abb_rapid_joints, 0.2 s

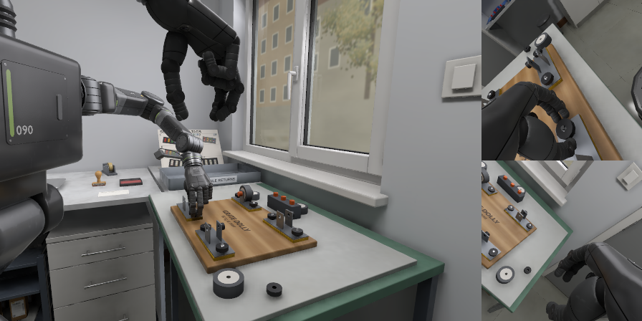R joints -23 132 43 121 112 -43 24, 415 -157 347, 0 0 -100, 82 58 0, 37, tips 15 21 124, 24 72 125, 6 73 125, -10 40 66, -22 39 59. L joints 95 79 -122 123 93 -31 -33, 330 254 56, 1 0 -100, -41 91 0, 29, tips 16 -25 124, 23 -69 125, 6 -69 124, -10 -40 65, -21 -39 58. Torso joints 275. Base. Camera 466 -503 335, 1 99 -15, 100 0 2
T_ROB_R: MoveAbsJ [-23.4,132.5,42.5,120.9,111.5,-43.0,24.3], vmax, fine, tool0;
T_ROB_R: g_MoveTo 36.8;
T_ROB_R: Set_thumb [14.8,20.9,124.4];
T_ROB_R: Set_index [23.5,72.4,125.5];
T_ROB_R: Set_middle [6.0,72.9,124.9];
T_ROB_R: Set_ring [-9.6,40.2,65.7];
T_ROB_R: Set_little [-21.6,39.3,59.0];
T_ROB_L: MoveAbsJ [95.1,79.2,-122.4,123.2,93.5,-30.8,-33.1], vmax, fine, tool0;
T_ROB_L: g_MoveTo 29.3;
T_ROB_L: Set_thumb [15.6,-24.9,123.7];
T_ROB_L: Set_index [23.2,-69.1,124.8];
T_ROB_L: Set_middle [6.4,-69.3,124.4];
T_ROB_L: Set_ring [-9.7,-40.0,65.2];
T_ROB_L: Set_little [-21.5,-38.8,58.4];
Set_torso [275.4];
Set_base [0.0,0.0,0.0];

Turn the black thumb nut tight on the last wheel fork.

T_ROB_R: g_MoveTo 36.7;
T_ROB_R: Set_thumb [14.4,20.9,124.2];
T_ROB_R: Set_index [23.7,72.0,125.7];
T_ROB_R: Set_middle [6.1,72.2,125.0];
T_ROB_R: Set_little [-21.3,39.3,58.7];
T_ROB_L: MoveAbsJ [95.2,79.0,-122.3,123.1,93.6,-30.9,-33.2], vmax, fine, tool0;
T_ROB_L: g_MoveTo 30.2;
T_ROB_L: Set_thumb [14.5,-22.1,124.5];
T_ROB_L: Set_index [23.7,-65.4,125.2];
T_ROB_L: Set_middle [6.4,-64.7,124.8];
T_ROB_L: Set_ring [-9.8,-40.2,66.7];
T_ROB_L: Set_little [-21.4,-38.9,59.8];
Set_base [-0.1,0.0,0.0];
